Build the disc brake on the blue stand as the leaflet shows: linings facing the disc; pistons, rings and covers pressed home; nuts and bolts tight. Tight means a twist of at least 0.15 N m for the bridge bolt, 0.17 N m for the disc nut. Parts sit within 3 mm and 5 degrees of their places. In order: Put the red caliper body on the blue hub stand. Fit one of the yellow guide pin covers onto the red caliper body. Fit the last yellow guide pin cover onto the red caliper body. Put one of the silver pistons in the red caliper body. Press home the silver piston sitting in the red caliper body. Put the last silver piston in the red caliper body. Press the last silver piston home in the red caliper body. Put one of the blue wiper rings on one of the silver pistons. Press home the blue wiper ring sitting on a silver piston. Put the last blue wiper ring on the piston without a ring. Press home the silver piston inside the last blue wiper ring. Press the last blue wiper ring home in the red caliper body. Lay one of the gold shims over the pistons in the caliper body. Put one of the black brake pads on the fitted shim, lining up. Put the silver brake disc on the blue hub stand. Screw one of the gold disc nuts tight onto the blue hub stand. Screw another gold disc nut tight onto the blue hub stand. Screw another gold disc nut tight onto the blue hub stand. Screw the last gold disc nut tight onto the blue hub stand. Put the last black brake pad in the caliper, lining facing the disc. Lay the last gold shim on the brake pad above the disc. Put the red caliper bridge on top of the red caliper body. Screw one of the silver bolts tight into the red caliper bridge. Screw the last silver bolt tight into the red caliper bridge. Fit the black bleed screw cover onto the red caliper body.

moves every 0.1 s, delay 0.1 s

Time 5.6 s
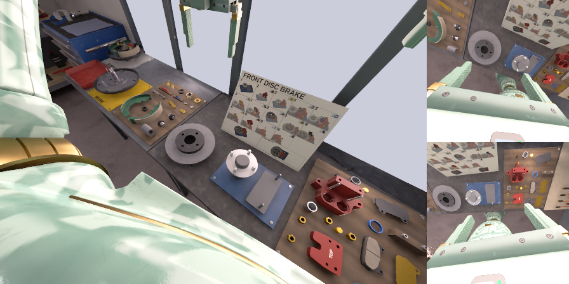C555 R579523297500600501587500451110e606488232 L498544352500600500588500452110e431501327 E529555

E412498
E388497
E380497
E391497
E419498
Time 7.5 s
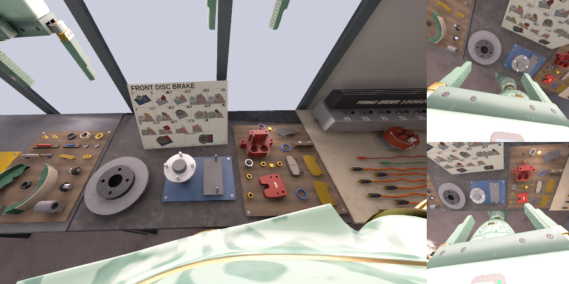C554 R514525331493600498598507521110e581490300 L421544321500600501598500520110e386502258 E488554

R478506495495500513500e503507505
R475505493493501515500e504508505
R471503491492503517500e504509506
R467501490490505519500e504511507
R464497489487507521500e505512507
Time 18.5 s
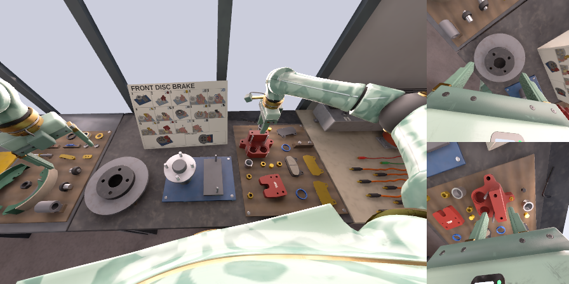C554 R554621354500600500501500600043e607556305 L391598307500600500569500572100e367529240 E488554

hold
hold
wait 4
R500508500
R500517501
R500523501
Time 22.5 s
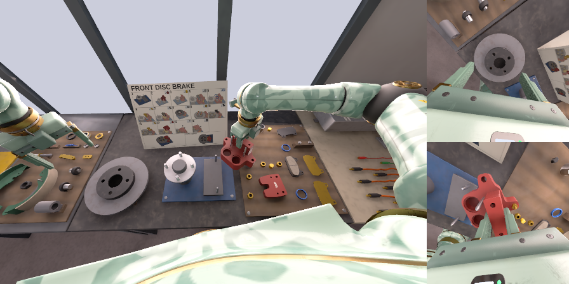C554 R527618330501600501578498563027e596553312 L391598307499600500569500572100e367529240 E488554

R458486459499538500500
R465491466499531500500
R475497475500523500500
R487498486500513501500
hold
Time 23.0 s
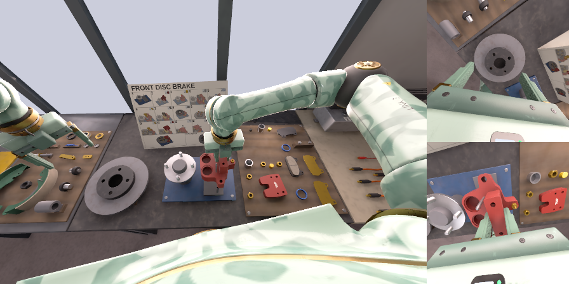C554 R508615312502600500600498506027e578548320 L391598307499600500569500572100e367529240 E488554

hold
hold
R499496500500500501500
hold
hold
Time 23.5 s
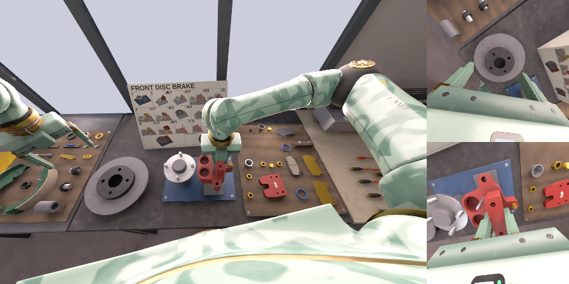C554 R506615310501600500600499502027e577548320 L391598307499600500569500572100e367529240 E488554

hold
hold
R500496499
R500496498
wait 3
R502500501501500502500
R503503502502500502500
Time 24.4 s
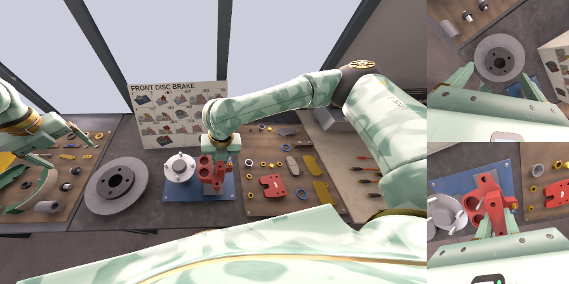C554 R506616310501600500600499502027e577548320 L391598307500600500569500572100e367529240 E488554

R503504502
R501504500
R500505499
R500506499
R500507499
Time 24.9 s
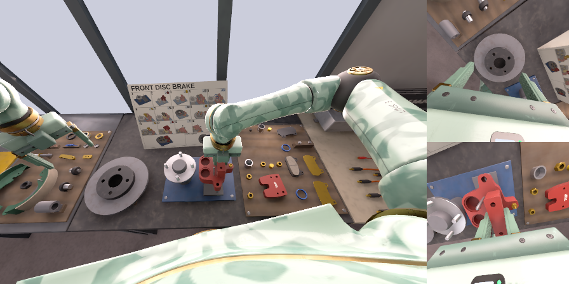C554 R507619311500600502600500502027e578551319 L391598307499600500569500572100e367529240 E488554

R500509499
R500510499
R500510499
R500510499
R500510499
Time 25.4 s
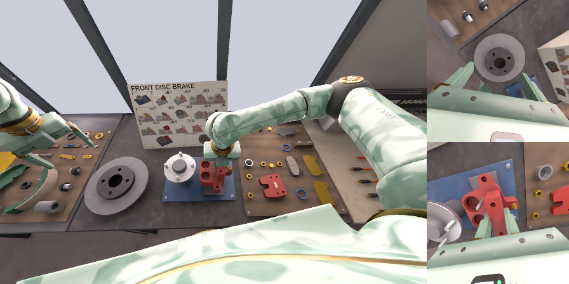C554 R507627311500600502600500502027e578556318 L391598307500600500569500572100e367529240 E488554

R500507499
R500504499500501501500
R500500499
hold
hold
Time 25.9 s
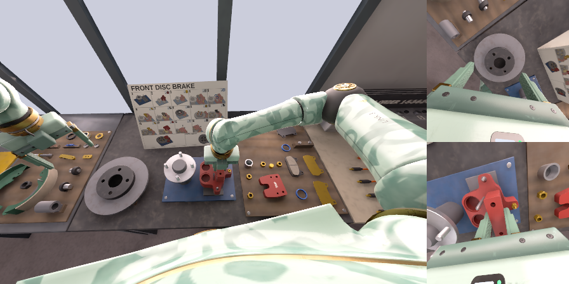C554 R507632311500600502600500502027e578559317 L391598307499600500569500572100e367529240 E488554

R500501499500500500513
hold
hold
hold
R500491500
R500475500
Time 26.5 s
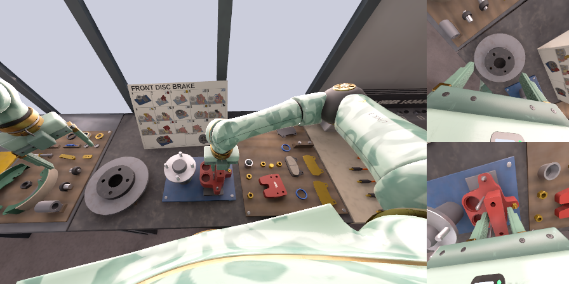C554 R507632311500600502600500502040e577559318 L391598307500600500569500572100e367529240 E488554

R505464501500498500492
R512462501500494500500
R525477504500487500500
R543501508500478500500e545506483
R555519511500472500500
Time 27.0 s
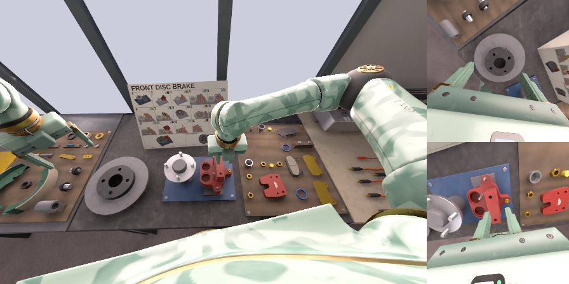C554 R512618312499600502599500511032e584549318 L391598307500600500569500572100e367529240 E488554

R559525511500470500500
R559525511500470499500
R558525511500470499500
R558525511500470499500
R558525511500470500500
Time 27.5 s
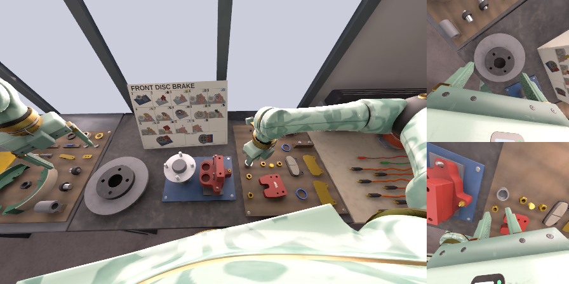C554 R542629318499600501580500560032e611556301 L391598307500600500569500572100e367529240 E488554

R551524510500473500500
R539524508500479500500
R523519505500487499500
R509509502
hold
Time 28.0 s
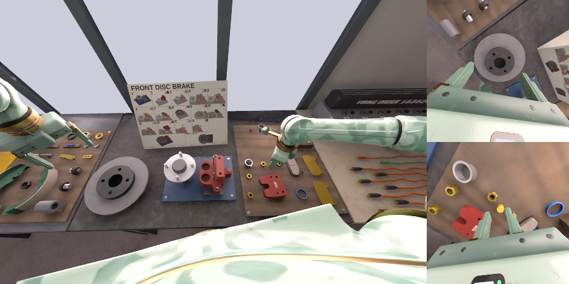C554 R566642323499600500549501587032e622556288 L391598307500600500569500572100e367529240 E488554

hold
R500499500
hold
hold
R500499501
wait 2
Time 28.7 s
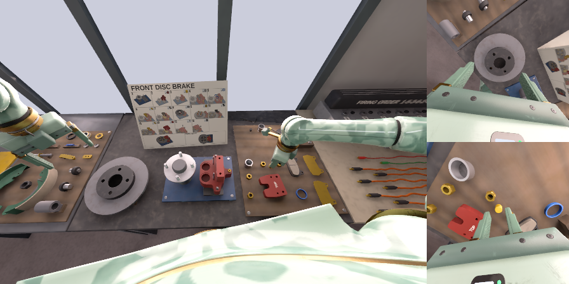C554 R566642323500600500548500588032e622556288 L391598307499600500569500572100e367529240 E488554

hold
R500500499
hold
hold
R500500500
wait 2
R501507500
R502515500
R502518499
R501516499
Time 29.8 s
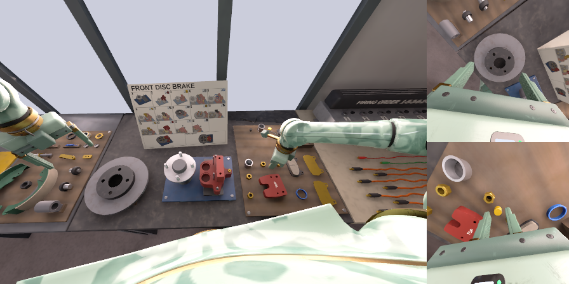C554 R567647323500600500548500588032e622557289 L391598307499600500569500572100e367529240 E488554

R500510500
R500505500
hold
hold
R500499499500500500468
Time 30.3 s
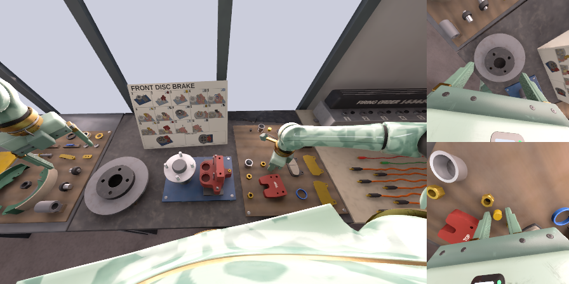C554 R567651323500600500548500588032e621560289 L391598307499600500569500572100e367529240 E488554

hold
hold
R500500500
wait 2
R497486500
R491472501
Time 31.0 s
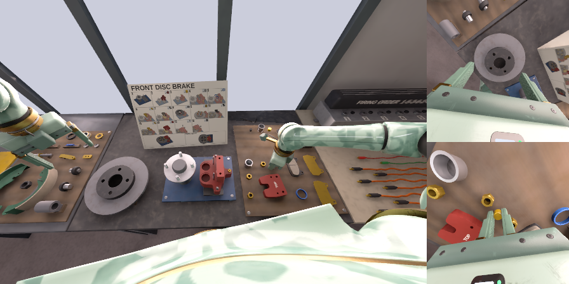C554 R567650323500600500548500588017e621560289 L391598307499600500569500572100e367529240 E488554

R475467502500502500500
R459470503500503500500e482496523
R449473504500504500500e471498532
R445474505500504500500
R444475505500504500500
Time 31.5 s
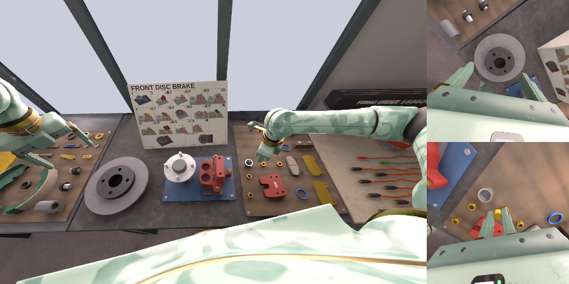C554 R548635325500600500553500585018e615557297 L391598307499600500569500572100e367529240 E488554

R444474504500504500500
R444474504500504500500
R445474505500505500500
R445475505500505501500
R448480504500504501500
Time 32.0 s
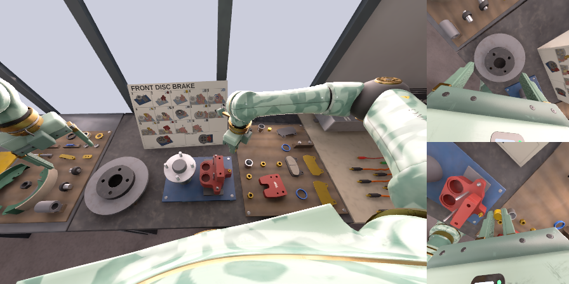C554 R521622327500600500559500581017e592554314 L391598307499600500569500572100e367529240 E488554

R461500503
R477522502500502500500
R491534500
R498534500
R501522499
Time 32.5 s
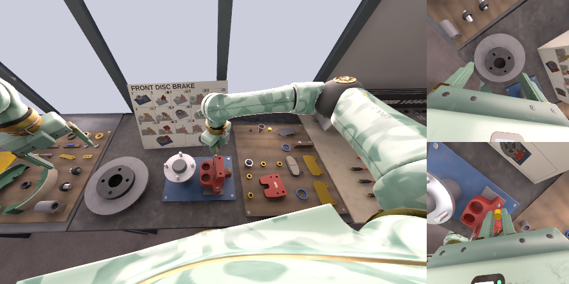C554 R504627329500600500563500578017e574556319 L391598307499600500569500572100e367529240 E488554

R501509499
hold
hold
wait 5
R500504500
R501508500501500501500
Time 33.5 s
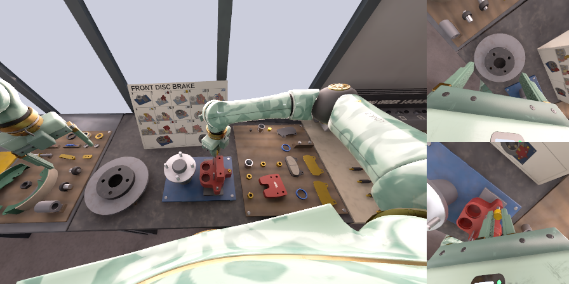C554 R504631329500600500563500578017e574560318 L391598307500600500569500572100e367529240 E488554

R501509499
R500507499501500500500
R500507500
R500508500
R500508500
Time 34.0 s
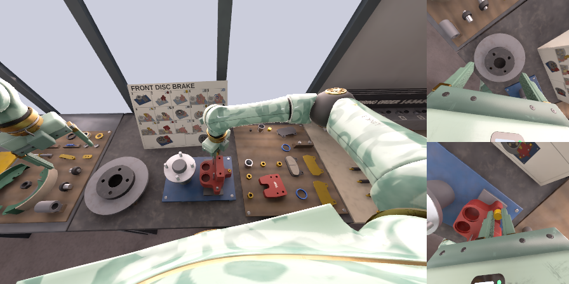C554 R504635329500600501563499578017e574562318 L391598307499600500569500572100e367529240 E488554

R500507500
R500510500
R501513500
hold
R501512499
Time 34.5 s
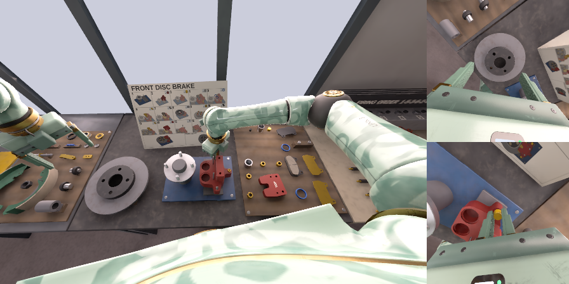C554 R503637330500600502562499578017e573564318 L391598308499600500569500572100e367529241 E488554

hold
hold
R501505499
R501499499
R501498499
hold
